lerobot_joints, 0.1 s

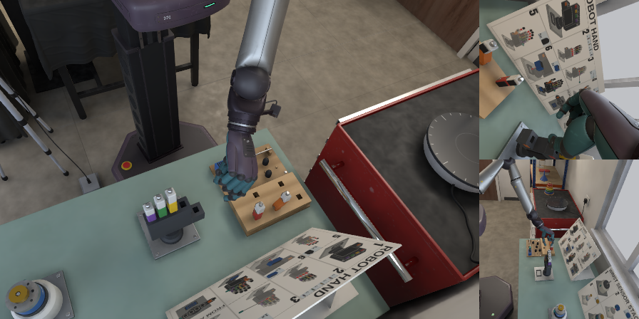R joints -29 59 -36 109 45 -15 -35, 553 -120 178, -7 -56 -83, 99 -12 0, 17, tips 14 24 124, 15 70 125, 7 42 71, -10 40 64, -22 40 57. Torso joints 871. Base. Camera 816 -347 839, -39 38 -84, 57 81 11
{"j1.pos": -29.2, "j2.pos": 59.0, "j3.pos": -35.9, "j4.pos": 109.2, "j5.pos": 45.2, "j6.pos": -14.7, "j7.pos": -35.0, "grip.pos": 17, "thumb_x.pos": 14.4, "thumb_y.pos": 24.2, "thumb_z.pos": 123.8, "index_x.pos": 15.3, "index_y.pos": 70.1, "index_z.pos": 125.4, "middle_x.pos": 6.5, "middle_y.pos": 41.8, "middle_z.pos": 71.1, "ring_x.pos": -10.0, "ring_y.pos": 40.5, "ring_z.pos": 63.7, "little_x.pos": -21.5, "little_y.pos": 39.6, "little_z.pos": 56.8, "t1.pos": 871.1, "forward.pos": 0.0, "left.pos": 0.0, "turn_left.pos": 0.0}

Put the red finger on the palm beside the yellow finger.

{"j1.pos": -40.4, "j2.pos": 69.7, "j3.pos": -44.6, "j4.pos": 101.9, "j5.pos": 58.2, "j6.pos": -5.3, "j7.pos": -34.8, "grip.pos": 18, "thumb_x.pos": 14.6, "thumb_y.pos": 24.0, "thumb_z.pos": 123.9, "index_x.pos": 15.2, "index_y.pos": 70.0, "index_z.pos": 125.3, "middle_x.pos": 6.5, "middle_y.pos": 42.8, "middle_z.pos": 73.1, "ring_x.pos": -10.0, "ring_y.pos": 40.2, "ring_z.pos": 65.5, "little_x.pos": -21.4, "little_y.pos": 39.5, "little_z.pos": 58.3, "t1.pos": 871.1, "forward.pos": -0.1, "left.pos": 0.0, "turn_left.pos": 0.0}
